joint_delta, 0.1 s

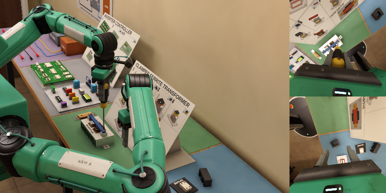R joints 107 68 -86 125 -73 102 -22, 438 -313 181, 0 1 -100, 99 -16 -1, 60. L joints 115 10 -92 96 115 -90 28, 480 -67 224, 0 0 -100, -85 -53 0, 31. Torso joints 498. Camera -213 -1099 922, 57 66 -49, 77 -63 6

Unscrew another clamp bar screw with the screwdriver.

L466500538496473467206469
